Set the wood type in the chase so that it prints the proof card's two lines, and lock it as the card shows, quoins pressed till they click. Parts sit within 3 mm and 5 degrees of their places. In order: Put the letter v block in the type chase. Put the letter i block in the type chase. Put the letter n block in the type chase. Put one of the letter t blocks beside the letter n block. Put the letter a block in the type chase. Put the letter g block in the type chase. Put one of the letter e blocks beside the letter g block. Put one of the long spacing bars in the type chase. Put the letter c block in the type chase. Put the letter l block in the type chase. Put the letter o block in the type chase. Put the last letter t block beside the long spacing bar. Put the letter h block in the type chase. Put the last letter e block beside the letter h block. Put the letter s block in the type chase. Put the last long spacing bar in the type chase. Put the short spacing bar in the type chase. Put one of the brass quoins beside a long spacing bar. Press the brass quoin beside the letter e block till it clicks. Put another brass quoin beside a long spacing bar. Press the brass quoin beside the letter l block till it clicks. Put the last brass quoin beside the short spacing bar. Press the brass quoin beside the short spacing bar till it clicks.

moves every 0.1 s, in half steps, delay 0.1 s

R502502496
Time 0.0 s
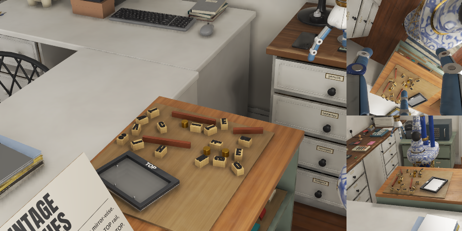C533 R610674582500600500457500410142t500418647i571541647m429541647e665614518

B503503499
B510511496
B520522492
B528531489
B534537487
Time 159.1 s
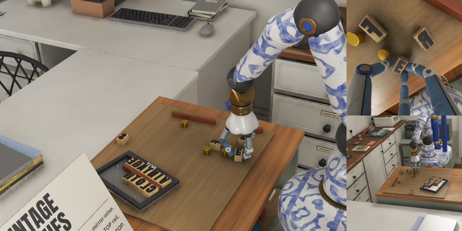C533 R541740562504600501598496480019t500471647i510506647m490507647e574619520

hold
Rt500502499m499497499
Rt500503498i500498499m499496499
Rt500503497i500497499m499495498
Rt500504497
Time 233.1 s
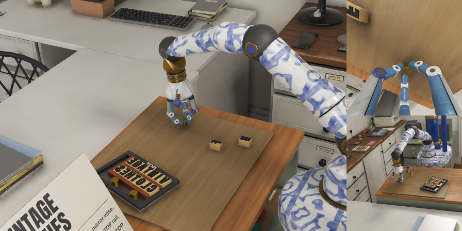C533 R500735606514599499419512557015t500491647i516510647m484510647e551651558

R486474487496478503500
R471482473496452505500
R453492455492424507500
R440500440491400509500
R435502436491392509500
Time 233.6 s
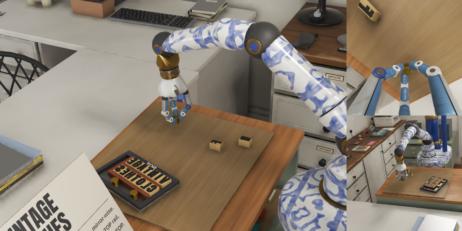C533 R490731597509600500400509505015t500491647i516510647m484510647e551649555

R433502435493392510500
R432502437495390511500
R433502435498390510500
R435502436500390509500
R433502435502390510500
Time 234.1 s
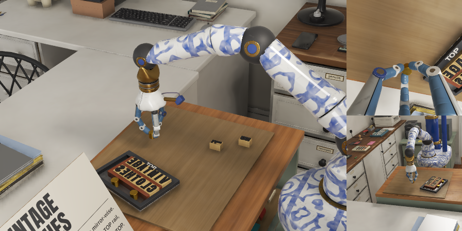C533 R471731579500600502447501415015t500491647i516510647m484510647e546651552

R433502435505390509500
R435502436507390508500
R435502436509390509500
R436502439510394507500
R448506451508414506500
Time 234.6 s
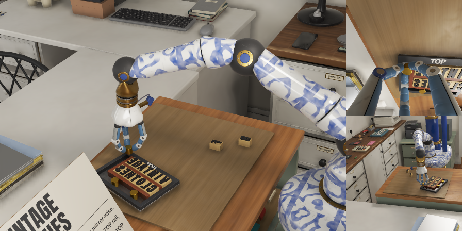C533 R452731559490599503554508416015t500491647i516510647m484510647e539659547

R463512465506440505500
R481508480505468504500
hold
hold
R501502503500500500500
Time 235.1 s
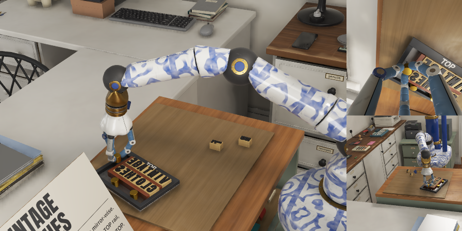C533 R448732556487599503569512429015t500491647i516510647m484510647e536661545

hold
hold
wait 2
R497504501
R495508502
R496512498
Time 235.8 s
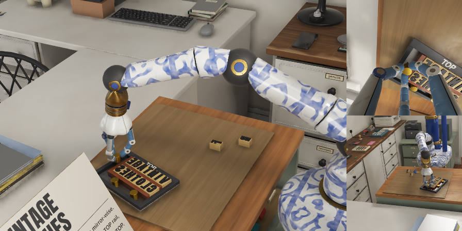C533 R447733556487599503570512429015t500491647i516510647m484510647e536663545

R502510496
R503506499
R502506501
R500508500
R500510500
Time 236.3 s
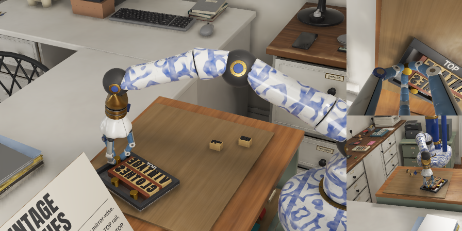C533 R447735556487599503570512429015t500491647i516510647m484510647e536663545

R500512500
R499512502
R499508502
hold
hold
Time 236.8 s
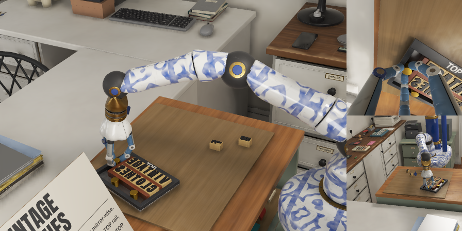C533 R447737556487599503570512429015t500491647i516510647m484510647e535664545

Rt500499500i499499500m501499500
Rt500499500i499500500m501500500
Ri501500500m499500500
Rt500499499i501501499m499501499
Rt500498499i501501499m498501499
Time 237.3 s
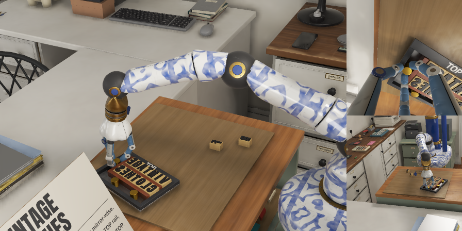C533 R447737556487599503570512429019t500489647i518511648m482511648e535664545

Rt500497500i502502500m498501500
Rt500488501i506503500m494503500
Rt500489500i506503499
Ri506503499m498501499
Rm500499500
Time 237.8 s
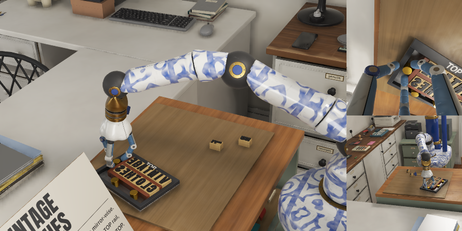C533 R447737556487599504570512429034t500477647i523513646m477513647e535664545

R501494498t500499500i504503500m501499500
R500478500m502499500
R493476497i501501501
R480488486i498499501
R479502483i496498500
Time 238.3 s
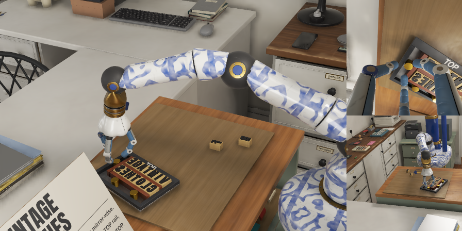C533 R444733554487599503570511429035t500476646i525514647m479512647e534665543

R489512490i495497500
R498514499
R500518500
R500518500
R500522500
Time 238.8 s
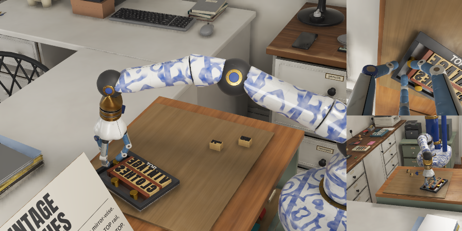C533 R444734554487599504570512429031t500476646i520512645m479512647e532667542

R497524501
R496524500
Ri503501503
Ri503502504
R494512499i504502505
R494494499
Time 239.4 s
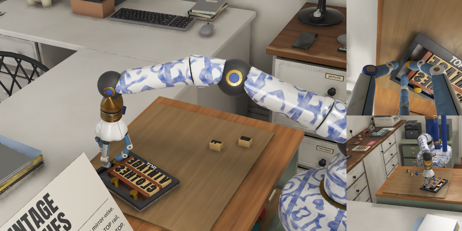C533 R445735554488599504570511429030t500476646i519511644m479512647e532668542

R494486499i505502505
hold
Ri499500499
Ri498499497
Ri498499498
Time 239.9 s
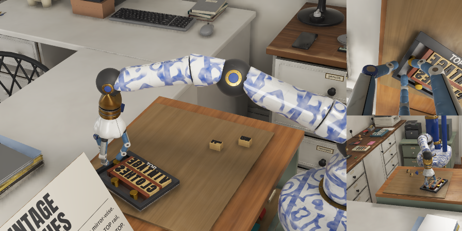C533 R443733554487599503570512429032t500476646i522512648m479512647e532667542

R502494501t500495500i503502499m496502500
R502484501t500489500i508505500m491505500
R507474499t500485500i513507500m487507500
R520468496500500496500t500483500i515509500m485509500
R537454496497500492500t500483500i516509500m484509500
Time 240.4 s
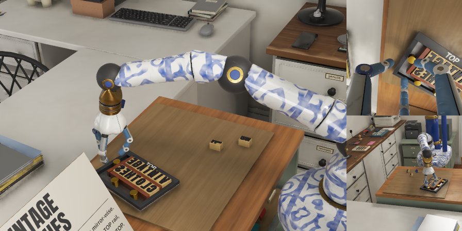C533 R446727554488599503570511429061t500461647i533519647m467519647e534663542

R554438494496500489500t500483500i516509500m484509500
R561426493496500489500t500483500i516509500m484509500
R564422491497500488500t500483500i516509500m484509500
R557430492497500488500t500483499i516509499m484509499
R545448495496500489500t500483500i516509499m484509499
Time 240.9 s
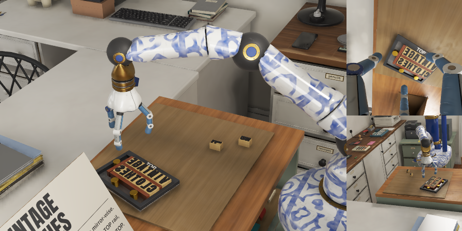C533 R461708552497600501570503429117t500433647i557533647m443533647e544648543

R528470498t500485500i514508499m486508499
R512488497t500492501
Rt500496500i503502500
hold
hold
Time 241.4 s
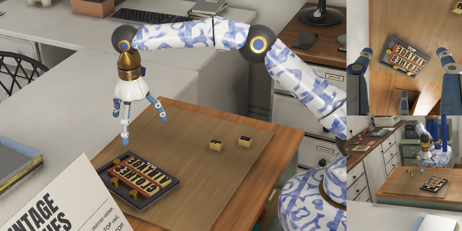C533 R465704551500600500570500429142t500418647i571541647m429541646e546645543

hold
hold
hold
hold
hold
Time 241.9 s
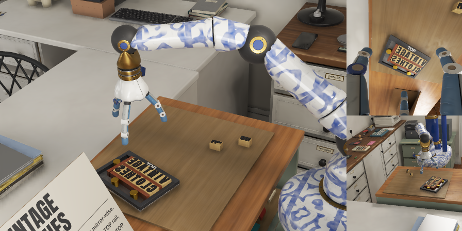C533 R465704551500600500570500429142t500418647i571541647m429541646e546646543

hold
hold
hold
hold
hold
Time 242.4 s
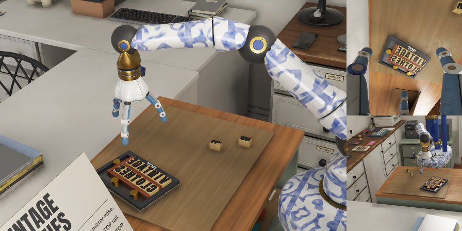C533 R465704551500600500570500429142t500418647i571541647m429541646e546646543

done
